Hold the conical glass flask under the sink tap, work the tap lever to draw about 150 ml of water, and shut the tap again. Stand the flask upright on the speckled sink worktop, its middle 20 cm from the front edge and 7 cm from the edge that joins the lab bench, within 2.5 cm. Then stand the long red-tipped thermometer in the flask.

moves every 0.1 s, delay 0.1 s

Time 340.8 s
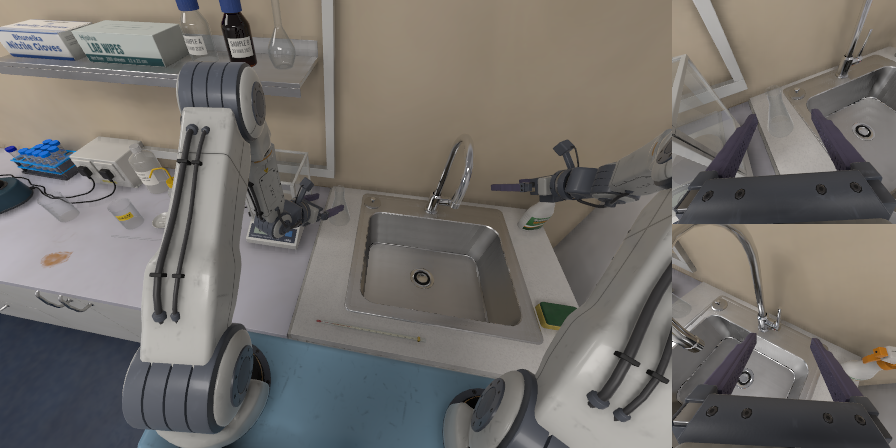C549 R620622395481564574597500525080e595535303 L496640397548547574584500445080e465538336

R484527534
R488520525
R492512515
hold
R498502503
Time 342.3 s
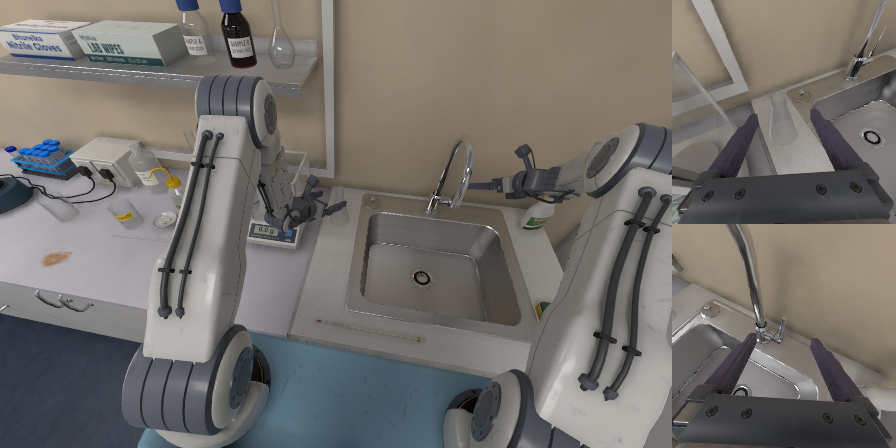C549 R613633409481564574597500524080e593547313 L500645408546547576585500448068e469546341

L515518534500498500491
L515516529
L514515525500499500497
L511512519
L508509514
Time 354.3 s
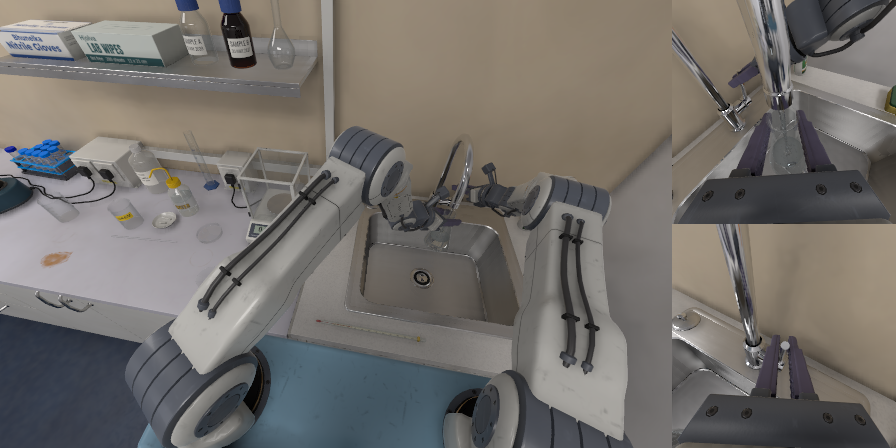C549 R606652429480557580597499525011e590576324 L590645385579547540545500411036e511556327

R504500517492502499500
hold
R502499509
hold
hold
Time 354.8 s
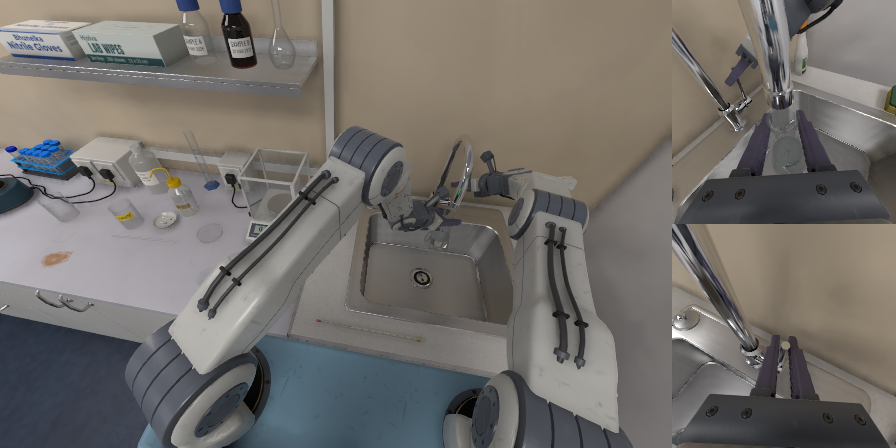C549 R607652432480565574597503525012e590582325 L590645385579547540545500411036e511556327

hold
hold
hold
hold
hold
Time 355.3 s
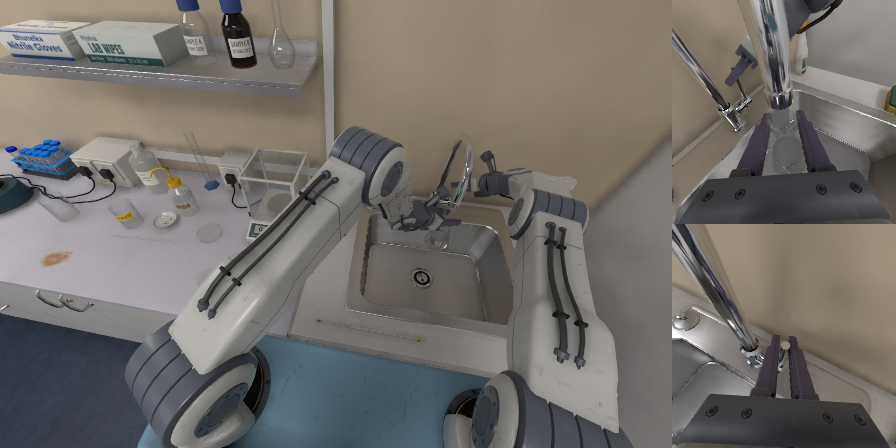C549 R607652432480565574597503524012e590582325 L590645385579547540545500411036e512556327

hold
hold
hold
R502499508501501497528
hold
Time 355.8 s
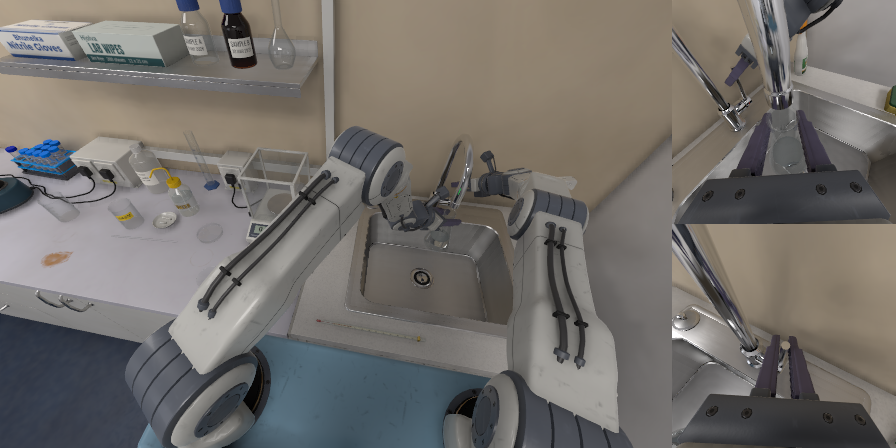C549 R607652432480565574597503524012e590582325 L590645385579547540545500411036e512556327

hold
hold
R501498499 L499499499
R501497496 L496499499
R502494492 L490499497
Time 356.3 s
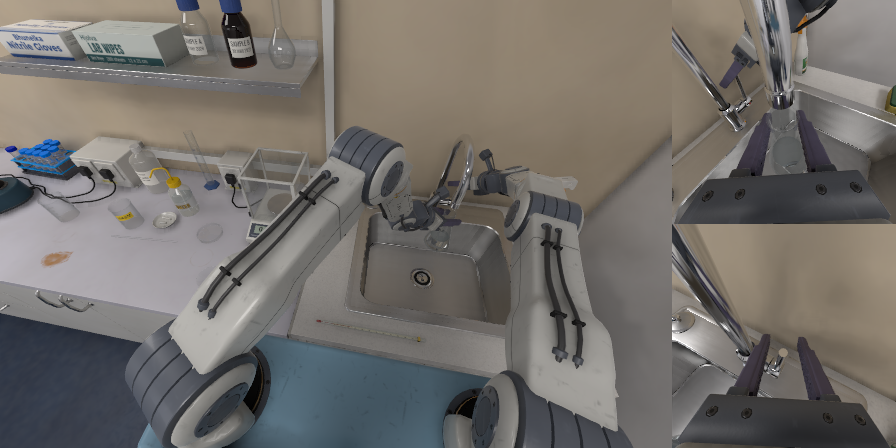C549 R607652434482565574597500524040e589583325 L590645385579547540545500411036e511556327

R503488485 L481499495
R505483477 L472499493
R506478468500498500500 L462499490
R507477459500497500500 L453499487
R507478451499494500500 L447500485500499500500
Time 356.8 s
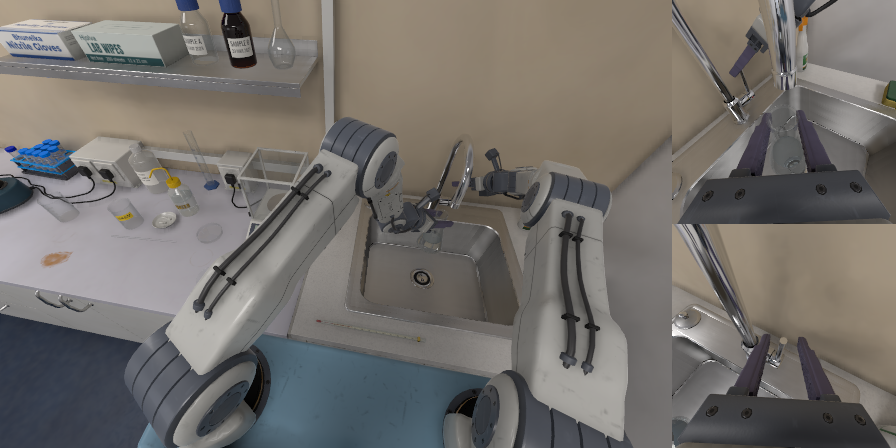C549 R609646426481564574597500524040e591566322 L580645382579547540545500411036e506551328

R506480445499491500500 L442501484
R506483439498488499500 L440501484500498500500
R506485435498486499500 L438501483
R506486433497484499500 L437501483
R505487432497484499500 L437501483500499500500
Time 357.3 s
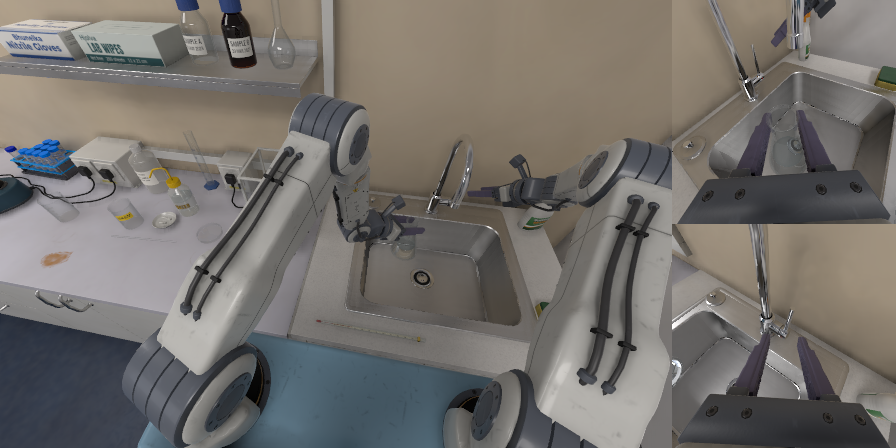C549 R612639403472566570593499537040e597548311 L556646376578547542547500412036e495545332

R502490433497483499500 L437501483500498500500
R496493435497483499500 L438501482
R486500439497483499500 L437501482500498500500
R476506443497484498500 L438501483
R464514447497484498500 L438502483500499500500
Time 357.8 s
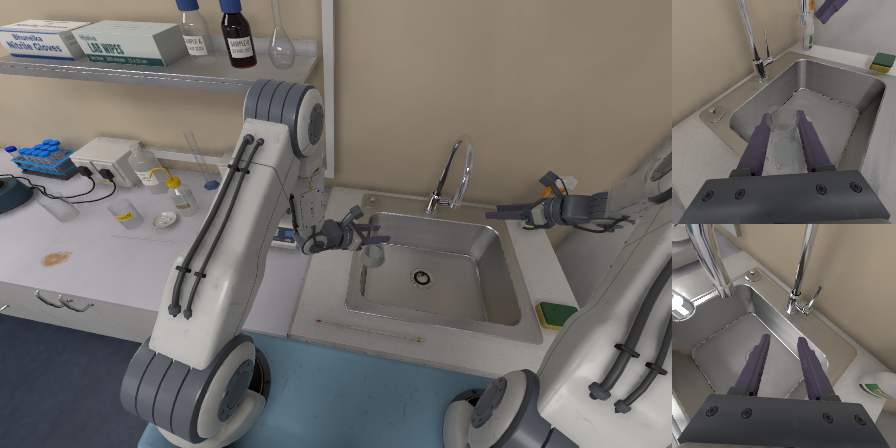C549 R611636376459568560582499557040e601539301 L530646369577547543549500413036e478543337

R456518451497484497500 L440502484500499500500
R452521453497484497500 L445506485
R450522454497484497500 L452508487500499499500
R449522455497484497500 L464513489
R449523455497484496500 L474516492500499500500
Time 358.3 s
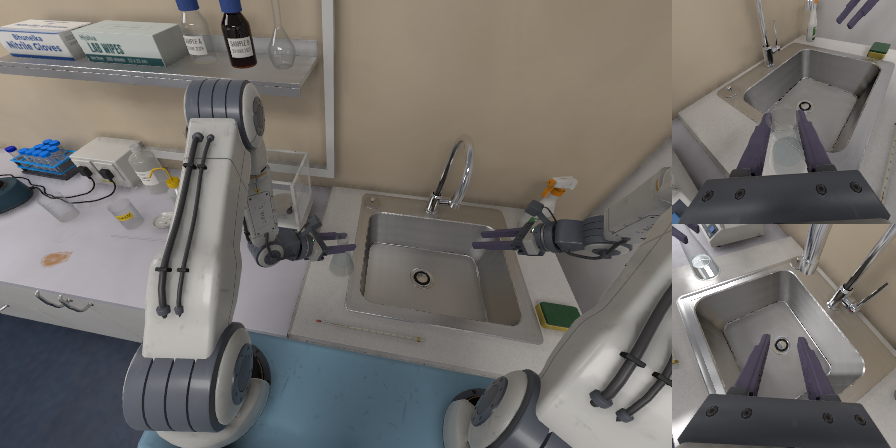C549 R593643357450572548568498574040e598534299 L508648363576547545550500414036e457546341

R449523455498484496500 L484516495
R450523454498484496500 L491513498
R450522454497484497500 L496509499
R450522454497484497500 L499505500
R450522454497484497500
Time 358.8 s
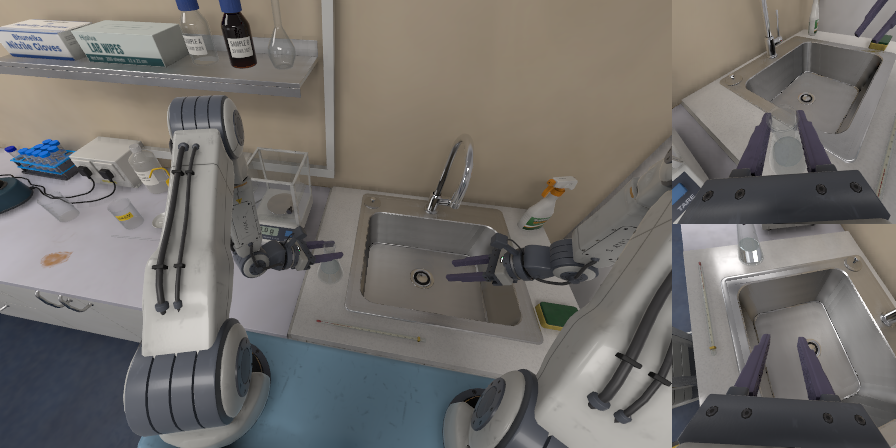C549 R573652338445576534549497587040e594533301 L502654361576547545551500414036e452551343

R450523454497484496500 L500502500500500500530
R451523454497484496500
R452522455497485497500
R455520458498486497500
R461517463498487497500
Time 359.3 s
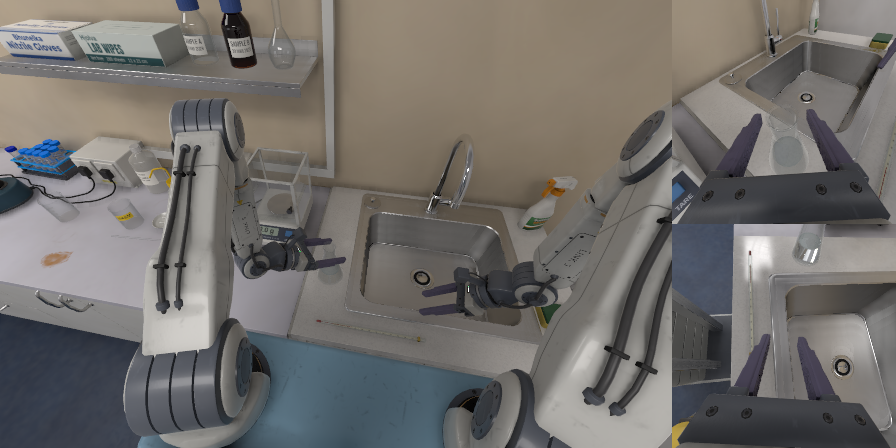C549 R553662320443580518529499596040e589538309 L502655361576547545551500414066e452552343

R470513471499490498500
R480509480499493499500
R489505489
hold
hold
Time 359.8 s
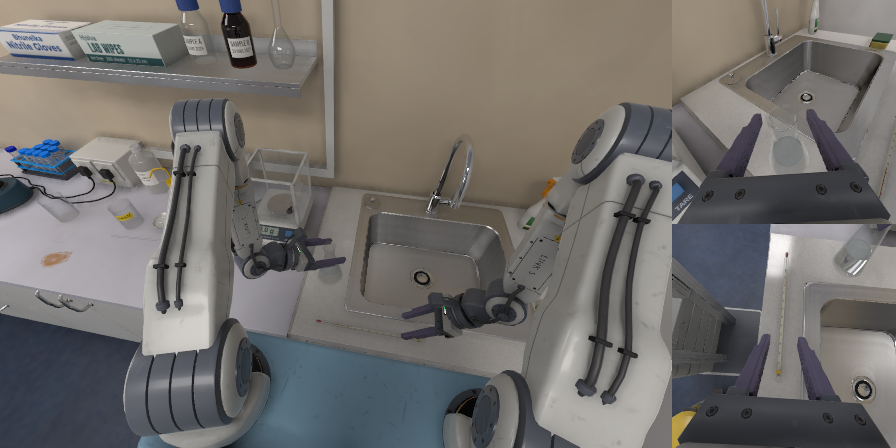C549 R543666310443582511519500598040e585542314 L502655361576547545551500414066e452552343

hold
R499501500500500500497 L499499500
R497504500 L497498498
R494509501500500499495 L493495496
R488516501500499499500 L487491492
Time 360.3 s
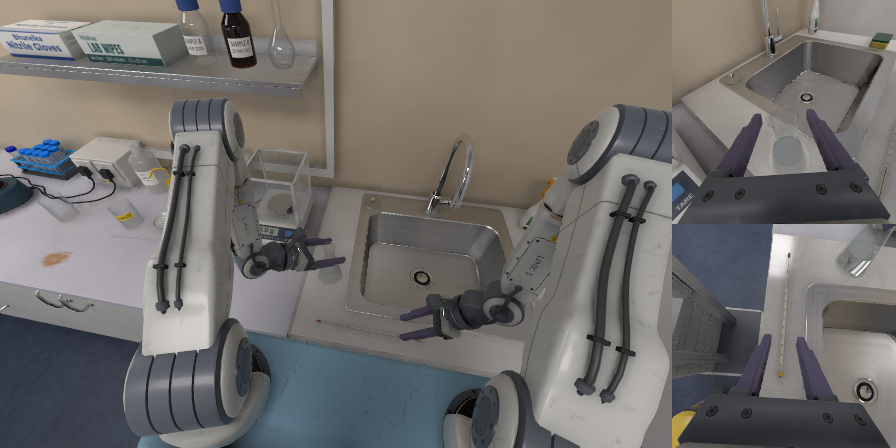C549 R542667310443582511518500598032e584543316 L502654361576547545551500414066e451552343

R482523502500499500496 L480487488
R480526502500499500500 L472483485
R481525502 L465480484500501499504
R485520501 L459477485501503497500
R488516501 L454475487502504496506
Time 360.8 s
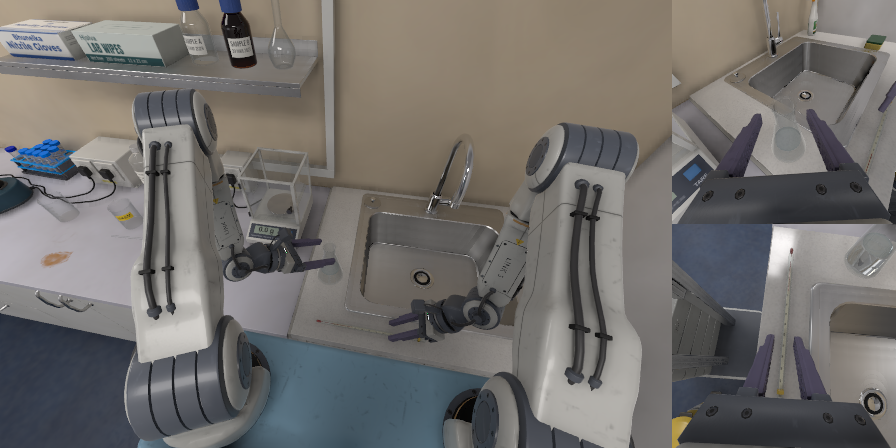C549 R535676311443582510517500599028e578554324 L492648356576546545551500414070e437545337

R492511501 L450474490503505494500
R495507501 L446473492503506494504
R497504501 L444473493503507493500
R499502500500500500472 L444473493503508493500
L448476493503507494500
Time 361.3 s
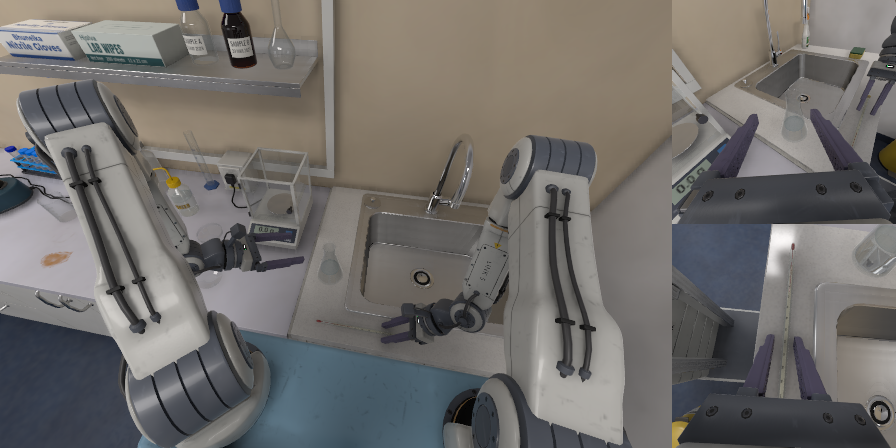C549 R532680311443582510517500599028e575558326 L473638353582539542545500411077e421540325

R500500500 L455479494502506495503
L466484495502505496500
L476488497
L487493498501502498500
hold
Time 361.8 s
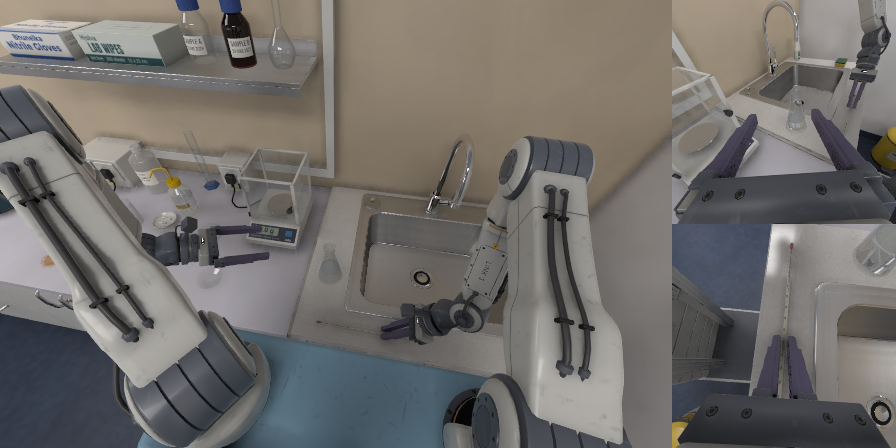C549 R532680311443582510517500599009e575558326 L456630350588532536538500407080e412538316

hold
hold
hold
hold
hold
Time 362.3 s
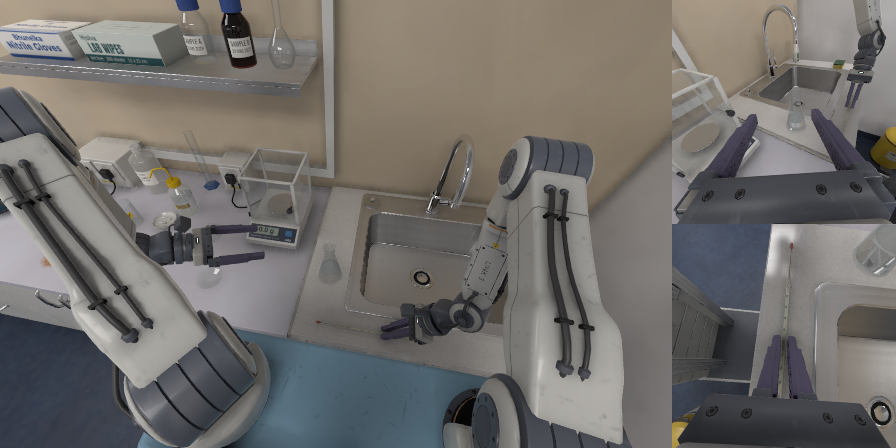C549 R532680311444582510517500599009e575558326 L454629350588531535537500407080e411539315

L500500500
hold
hold
R500496500
R501489500
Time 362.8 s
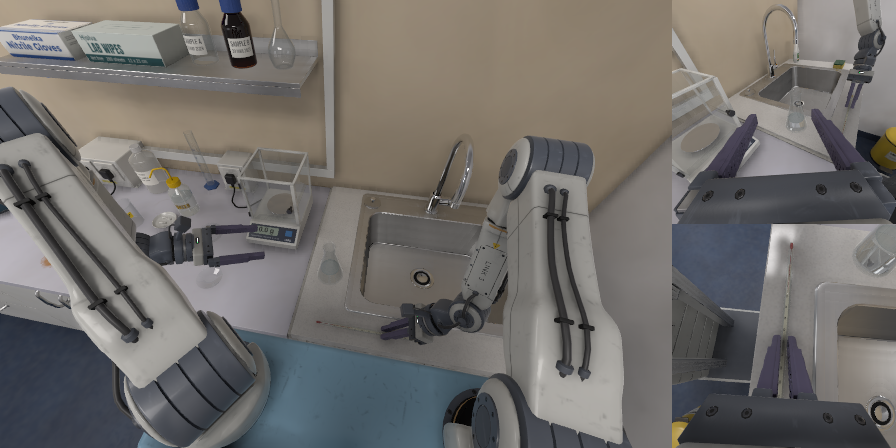C549 R532680311444582510517500599009e575558326 L454629350588531535537500407080e411539315

R502479503501499499500
R505471509503498498500
R511467520507497494500
R517466531510495491500
R521466540513494487500
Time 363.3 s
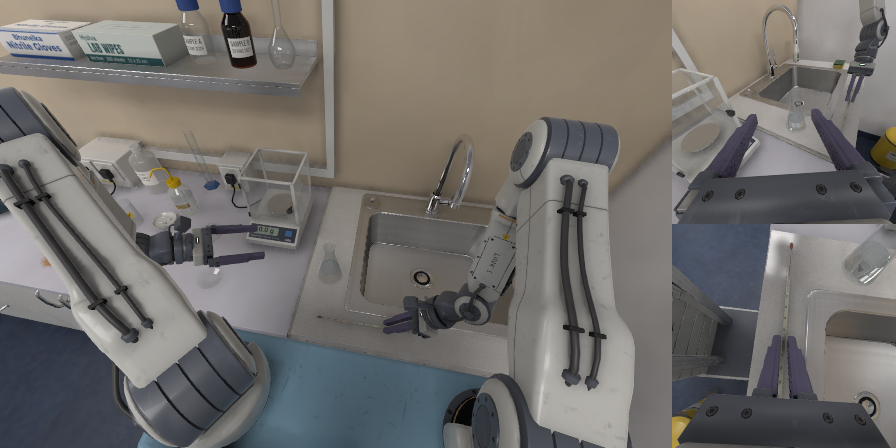C549 R534672314445583511515496599009e574548322 L454630350588531535537500407080e411539315

R523465544515492485500
R523464546516491484500
R521463546516491484500
R519462545515491483500
R517460543514491482500
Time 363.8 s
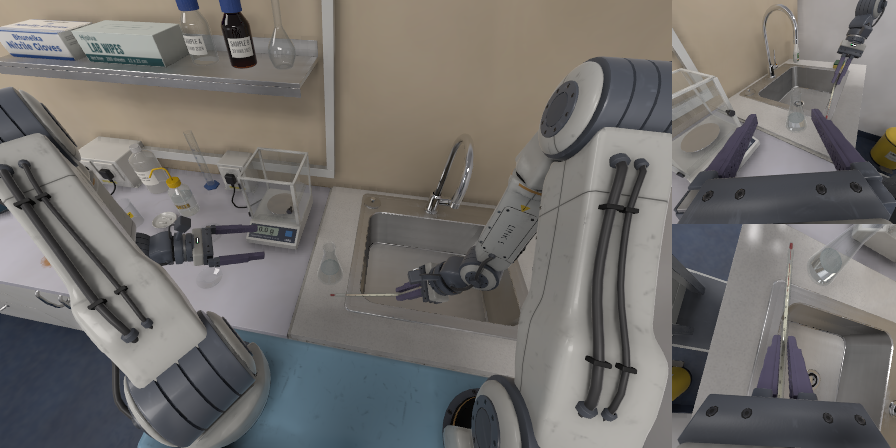C549 R543658331461589524502475597009e567528311 L454630350588531535537500407080e411539315

R515458541514491482500
R512457539513491482500
R508457538512491481500
R505457536511491481500
R501456534511491481500
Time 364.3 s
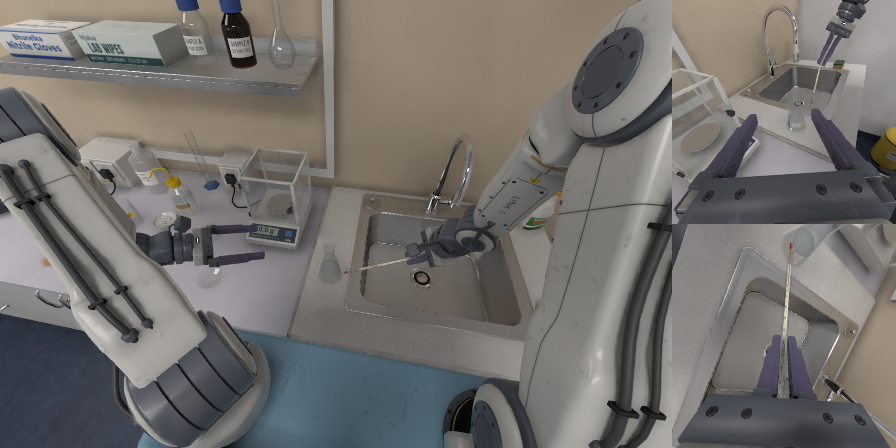C549 R549640349482591538479458588009e556514295 L454629350588531535537500407080e411539315

R498456532510491481500
R494457530509491480500
R490457529508491480500
R485458526507491480500
R480458524507491481500
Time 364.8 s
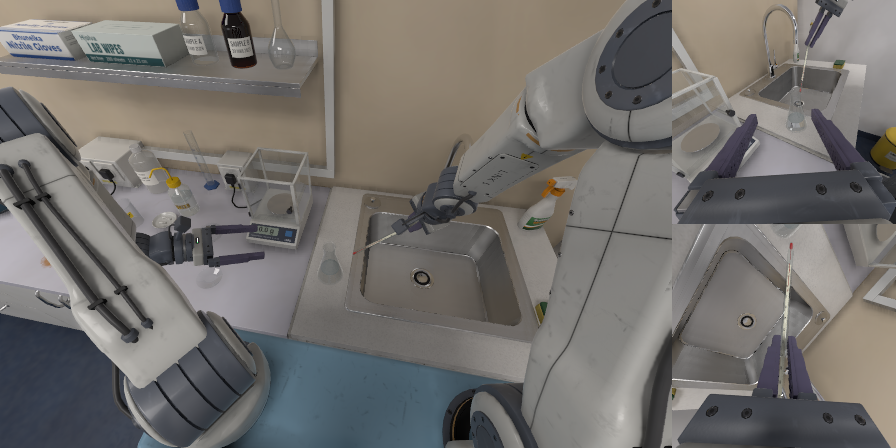C549 R547623362501587549455456578009e549508285 L454630350588531535537500407080e411539315

R475460520506491481500
R470463517505491481500
R464464513504491480500
R458466510504491480500
R452467505503490479500
